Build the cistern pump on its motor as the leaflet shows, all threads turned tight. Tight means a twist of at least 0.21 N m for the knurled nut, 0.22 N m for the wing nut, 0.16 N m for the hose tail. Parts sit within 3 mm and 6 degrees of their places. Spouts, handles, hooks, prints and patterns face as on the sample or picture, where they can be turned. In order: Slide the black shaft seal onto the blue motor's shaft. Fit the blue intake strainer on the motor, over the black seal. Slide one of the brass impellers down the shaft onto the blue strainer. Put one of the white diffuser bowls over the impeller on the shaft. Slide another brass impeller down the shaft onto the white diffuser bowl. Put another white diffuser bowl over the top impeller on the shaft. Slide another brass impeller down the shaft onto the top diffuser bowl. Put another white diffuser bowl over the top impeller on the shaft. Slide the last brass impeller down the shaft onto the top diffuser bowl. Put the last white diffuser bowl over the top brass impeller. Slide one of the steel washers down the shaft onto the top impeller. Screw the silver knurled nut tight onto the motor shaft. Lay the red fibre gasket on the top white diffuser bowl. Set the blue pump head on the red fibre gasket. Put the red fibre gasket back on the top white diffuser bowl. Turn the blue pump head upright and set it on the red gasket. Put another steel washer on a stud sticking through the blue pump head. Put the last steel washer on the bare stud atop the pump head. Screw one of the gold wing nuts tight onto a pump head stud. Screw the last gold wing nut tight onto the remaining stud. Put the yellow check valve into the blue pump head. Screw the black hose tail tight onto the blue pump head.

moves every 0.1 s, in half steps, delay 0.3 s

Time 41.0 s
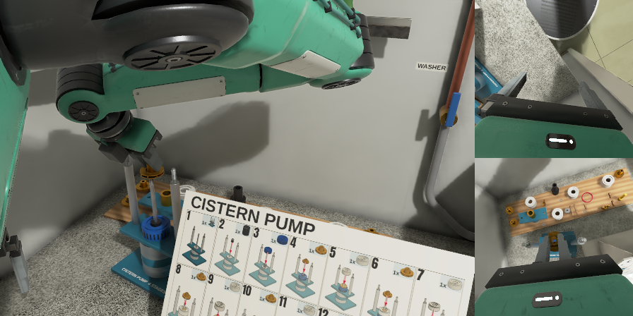C528 R461588414526582551589501454016e537532400 L405617359500600500407500462110e351596291

R497508497
R499506498
R499502498
hold
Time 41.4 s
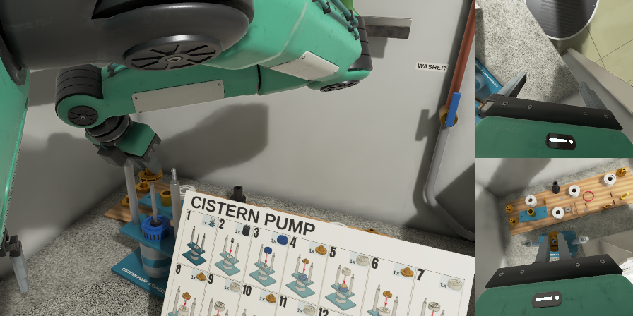C528 R460590414526582551589501454016e536533400 L405617359500600500407500462110e351596291

hold
R499510496
R499526496
R499548498
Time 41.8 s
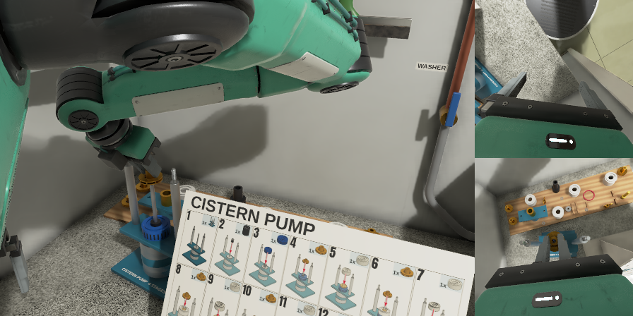C528 R460591414526582551589501454016e536534400 L405617359500600500407500462110e351596291

R499564498
R499574496
R497572497
R499556498
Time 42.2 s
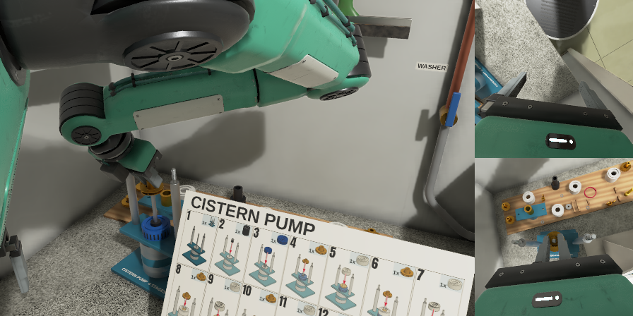C528 R460599414526582551589501454016e536536399 L405617359500600500407500462110e351596291

R499538498
R499524496
R499516496501500502513
hold
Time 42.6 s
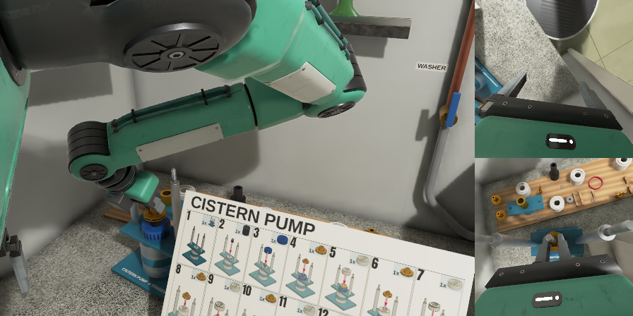C528 R460613414526582551589501454016e534542397 L405617359500600500407500462110e351596291

R499500498
hold
R499496498
R499484496
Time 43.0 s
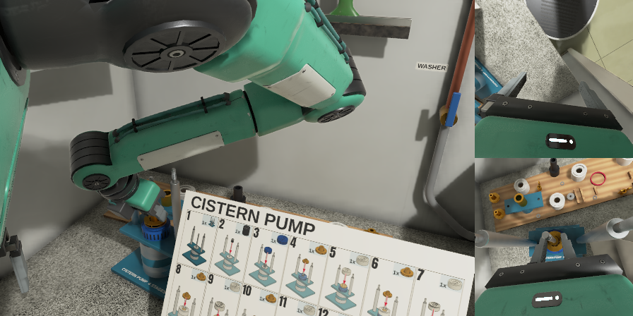C528 R460616414525582552589502454029e534544396 L405617359500600500407500462110e351596291

R499468496e499484509
R499442498
R498418501
R497408499
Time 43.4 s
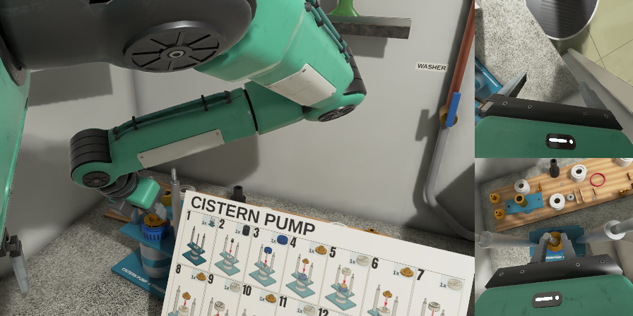C528 R460614414525582551589502454029e534543397 L405617359500600500407500462110e351596291

R499412498
R506430504
R518450515500502500500
R536464532500506500500
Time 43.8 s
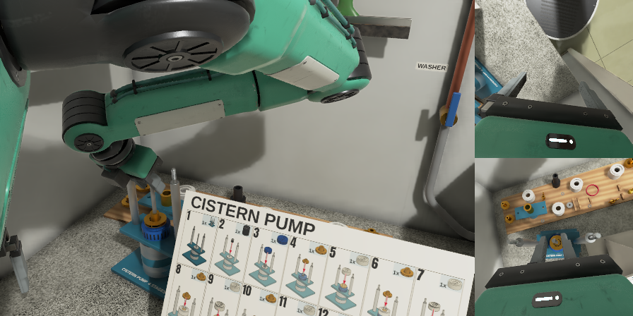C528 R460598414525582552589502454029e536537399 L405617359500600500407500462110e351596291

R554468547502506499540
R573472558502508499540
R581476559502508499532
R588490552500508500500
